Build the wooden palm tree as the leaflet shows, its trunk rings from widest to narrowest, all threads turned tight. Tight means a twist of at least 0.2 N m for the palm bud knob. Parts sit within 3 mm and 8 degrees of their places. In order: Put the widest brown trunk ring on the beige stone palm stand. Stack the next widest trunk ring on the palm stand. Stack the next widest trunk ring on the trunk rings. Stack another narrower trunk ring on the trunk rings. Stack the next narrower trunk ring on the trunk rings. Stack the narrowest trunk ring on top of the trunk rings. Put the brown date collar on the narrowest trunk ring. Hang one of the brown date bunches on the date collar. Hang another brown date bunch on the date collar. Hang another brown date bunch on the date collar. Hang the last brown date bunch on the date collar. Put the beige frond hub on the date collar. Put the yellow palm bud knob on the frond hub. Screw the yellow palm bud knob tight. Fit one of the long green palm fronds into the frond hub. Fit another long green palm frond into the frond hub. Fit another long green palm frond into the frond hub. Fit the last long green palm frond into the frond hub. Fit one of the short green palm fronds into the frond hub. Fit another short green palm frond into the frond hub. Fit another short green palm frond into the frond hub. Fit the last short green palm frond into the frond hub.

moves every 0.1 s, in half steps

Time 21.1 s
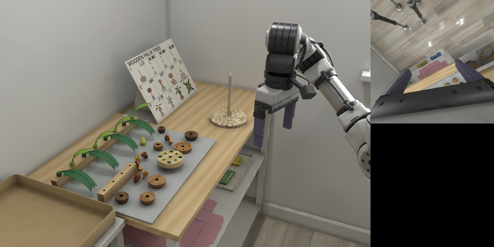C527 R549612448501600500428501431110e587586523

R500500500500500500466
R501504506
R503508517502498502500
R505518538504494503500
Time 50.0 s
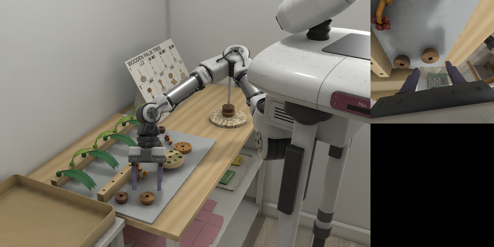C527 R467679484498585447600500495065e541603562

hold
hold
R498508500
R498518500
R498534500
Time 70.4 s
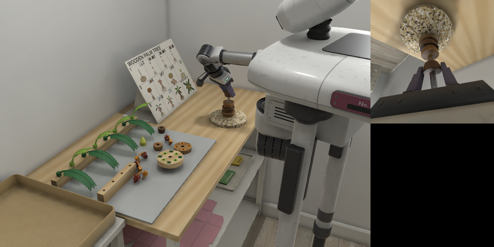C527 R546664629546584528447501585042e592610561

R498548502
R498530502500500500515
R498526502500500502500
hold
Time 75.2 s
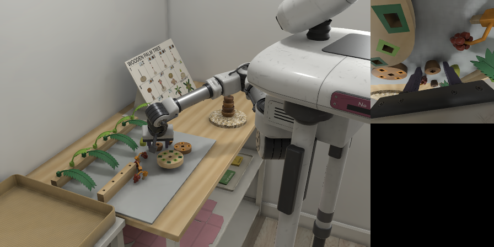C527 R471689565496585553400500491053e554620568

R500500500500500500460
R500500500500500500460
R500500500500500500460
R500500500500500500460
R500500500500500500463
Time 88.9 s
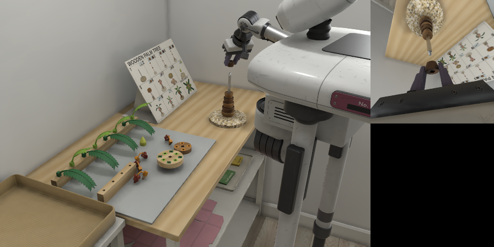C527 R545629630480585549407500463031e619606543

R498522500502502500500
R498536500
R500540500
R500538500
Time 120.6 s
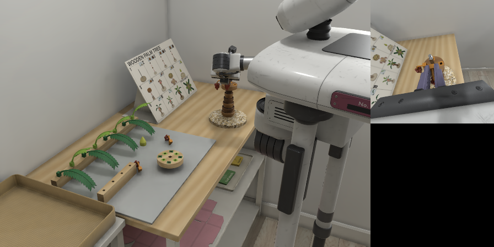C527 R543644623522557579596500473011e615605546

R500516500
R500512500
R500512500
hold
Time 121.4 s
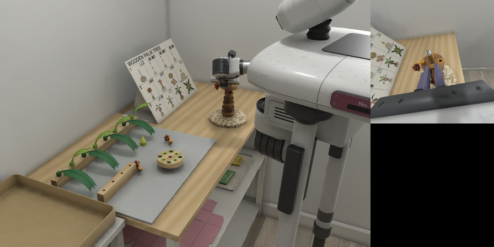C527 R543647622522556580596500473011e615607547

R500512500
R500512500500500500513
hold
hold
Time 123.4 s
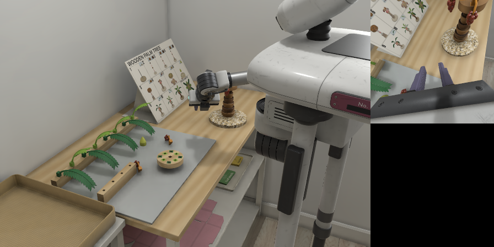C527 R511662588493573568600500510032e606611554

R417552424480470498500
R418554422480470496500
R420552423482470496500
R423548427482472496500
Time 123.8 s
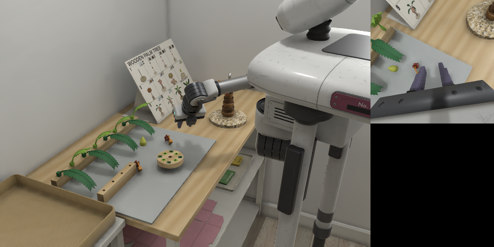C527 R494673573482582555595500531032e593617562

R431544435485474495500e436514524
R451532451489480496500e452512517
R469520469492486498500e470508508
R485510485e487504504
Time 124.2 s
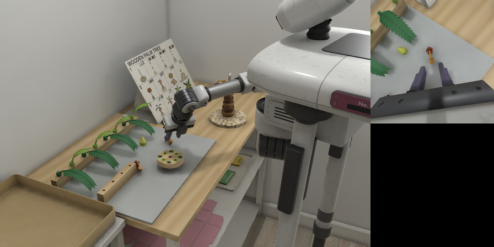C527 R485679564478586546591501542032e583619566

Re496502501
hold
hold
hold
hold
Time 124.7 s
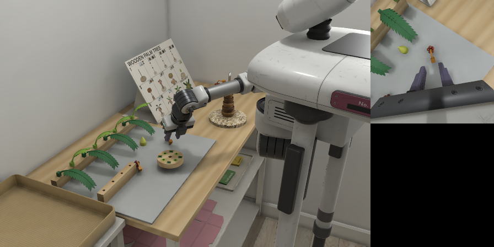C527 R485679564478586546591501542032e582620566

R498506508500500498500
R497514516
R493528523
R491538527500500498500
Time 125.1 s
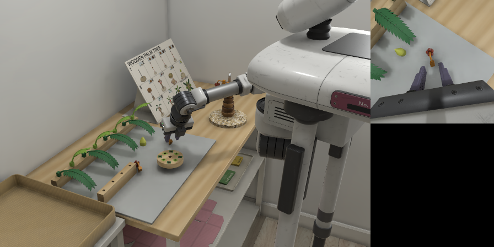C527 R484683567478586546591500542032e582621566

R491536523
R493524515500500500500
R496512507
hold
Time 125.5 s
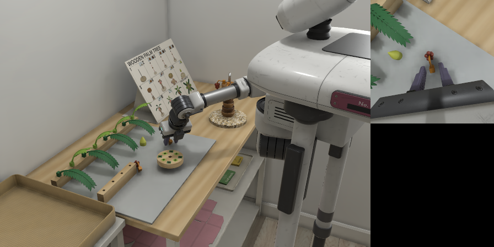C527 R482688570479586546591500542032e581624567

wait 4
R502498500
hold
hold
hold
R500500500500500500468
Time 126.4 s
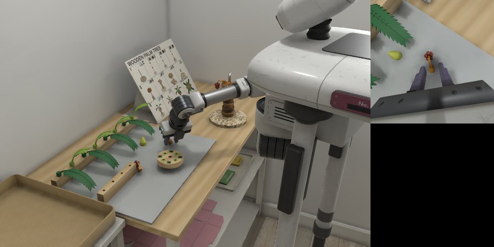C527 R483688570479586546591500542032e581624567

hold
hold
hold
hold
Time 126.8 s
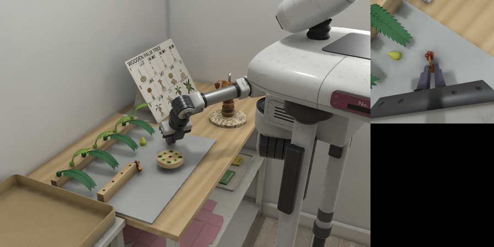C527 R483688570479586546591500542011e581624567

hold
R500492500
R500480500
R501456506498502500500
R503432517496504499500
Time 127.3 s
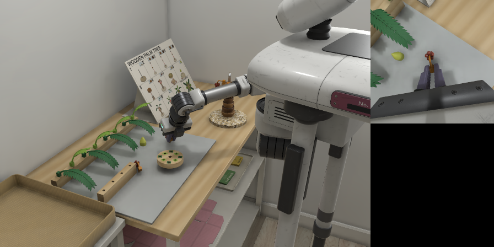C527 R483685570479586546591500542011e581622566

R510422541495508497500
R518430573491514496500
R527442591487520495500
R536448597485522495500
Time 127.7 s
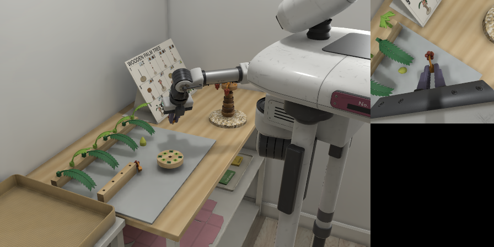C527 R486669583485590541594500533011e584616565

R545448593485522495500
R554448588485522495500
R560452585484522497500
R565452584484522497500
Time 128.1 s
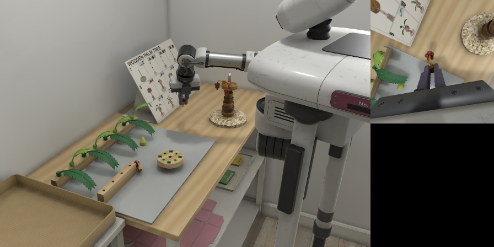C527 R495660599493594533598500520011e587612563

R569454581486522497500
R572454578486522497500
R575456576486522499500
R575456576484522499500
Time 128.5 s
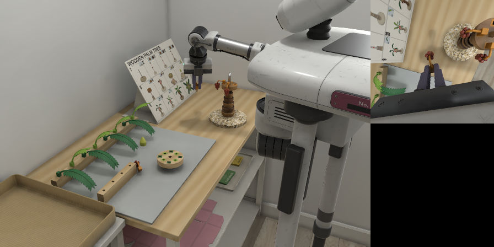C527 R510650616499597523600500504011e589609562

R579458573484522499500
R582460567485522501500
R590464561485522501500
R596468552485522501500
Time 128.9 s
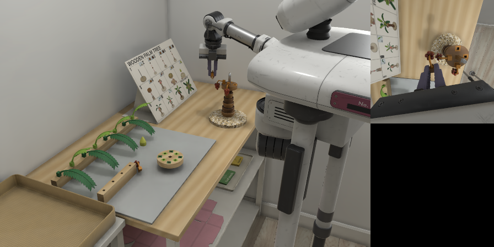C527 R529640632501600510599500487011e586606562

R595484535485520501500
R586506517487518502500
R563522500491514502500
R529528489496508501500
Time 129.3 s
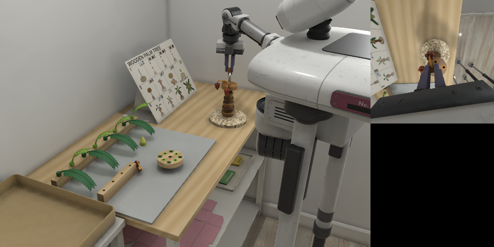C527 R546640636500600501597500474011e589607561

R505524487
R498512491
hold
hold
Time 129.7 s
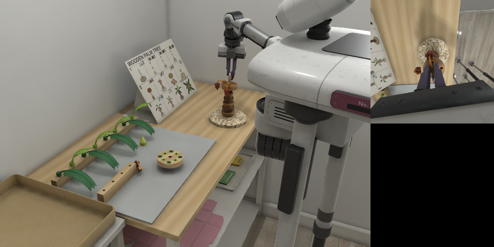C527 R547643634500600500596500473011e592608560

hold
R500510500500504500500
R500520500500506500500
R502522500500506500500
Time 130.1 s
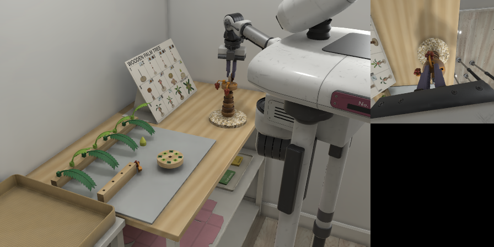C527 R547646634500600500596500470011e593609560

R500516500
R500512500
R500510500e499512506
R500508500
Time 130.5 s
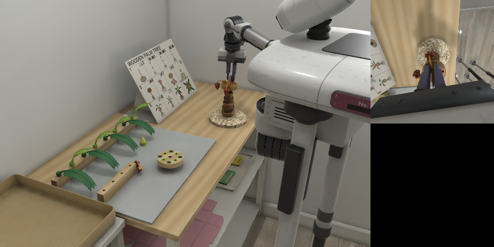C527 R547648634500600500595500470011e593611560

hold
hold
hold
R500504500498498500500
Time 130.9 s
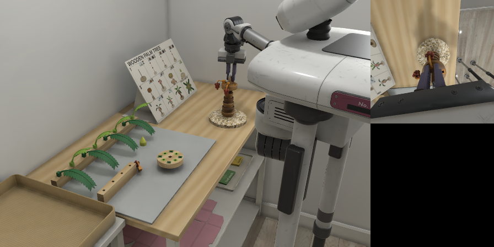C527 R547648634500600500595500470011e593612561

R500508500498494500500
R498512502500494500500
R498512500500494500513
R500508500
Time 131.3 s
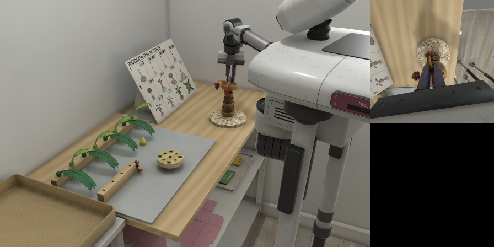C527 R547650635500600500597500474011e593613561

hold
hold
hold
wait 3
R500496500
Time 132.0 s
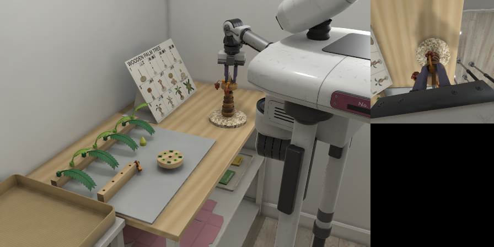C527 R547651635500600500597500474024e593613561

R500484500e502484498
R500468500e502468500
R500454500e502452500
R500446500e500448498
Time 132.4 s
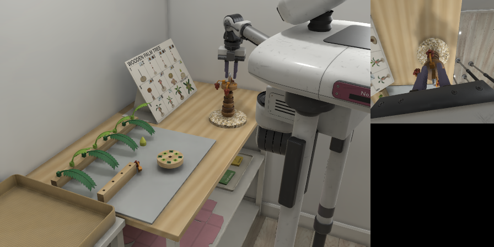C527 R547645635500600500597500474024e593607561

R500438500e498444500
R500444500e498448500
R500450500e500450500
R500454500e500452500
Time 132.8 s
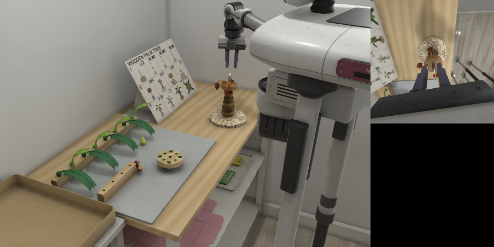C527 R547634635500600500597500474024e593596561

R500456500e502454500
R500466500e504460499
R500480500e504474499
hold
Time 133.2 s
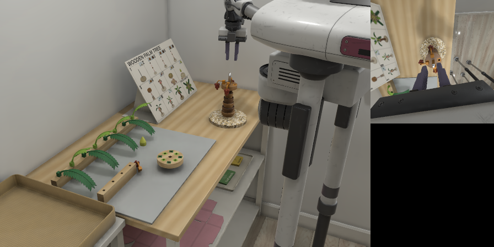C527 R547626635500600500597500474024e593588561

hold
hold
hold
R498500500
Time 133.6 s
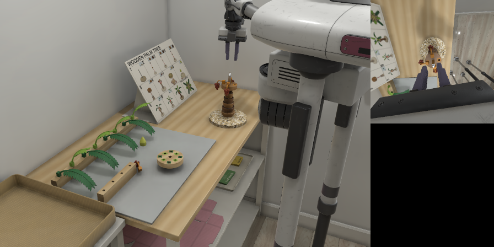C527 R547626635500600500597500474024e593588561

R489504494502494498500
R474510485503484495500
R453520468506470491500
R431528456509460487500
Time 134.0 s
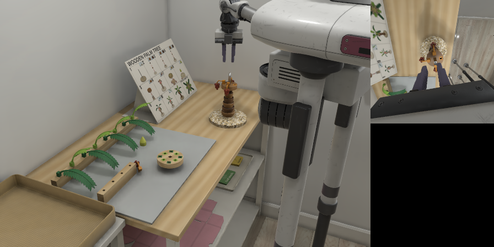C527 R543627632502600501598498481024e594588561

R419536447513450488500
R412538442513446488500
R412538438515446489500
R412538438516446489500
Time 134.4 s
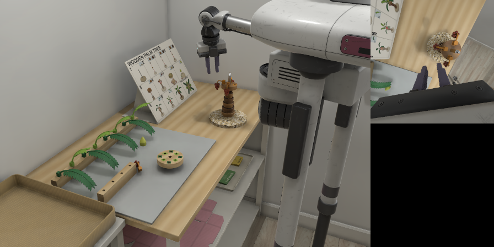C527 R524636620510599514597488521024e592589562

R413538434518444491500
R414540432518444493500
R416540428519444496500e486516507
R419540425519444498500
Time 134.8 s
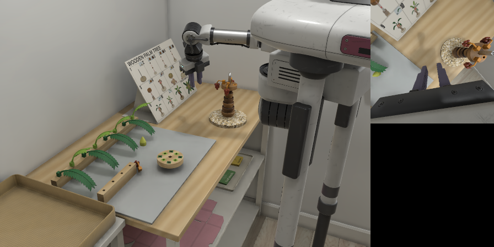C527 R506644606506595530581477554024e589590563

R422540421520444500500
R427540418520444502500
R430542413519444506500
R432542409519442508500
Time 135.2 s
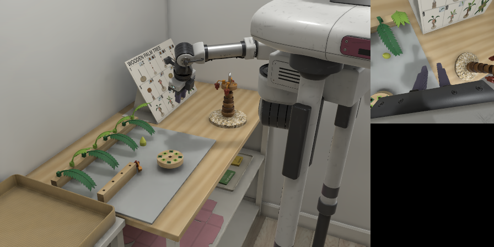C527 R491652589490590543554468578024e586594564

R437542406518442510500
R442542403518442512500
R449544400516442513500
R451544396513440515500
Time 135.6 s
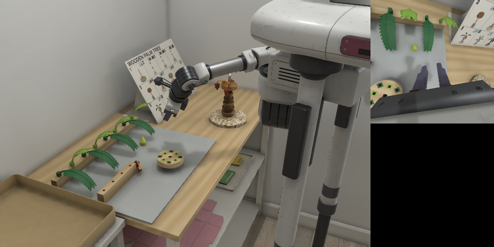C527 R478661569464582545521460589024e585600566

R458546394513440517500
R463546391511440518500
R469546388506440520500
R474546385504440521500
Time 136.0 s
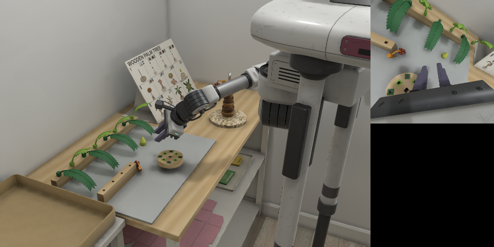C527 R471669549441574533492454588024e587611565

R481544388502442521500
R485540399500448518500e526570483
R490530427497462514500e527572479
R495520452496474509500e523558478
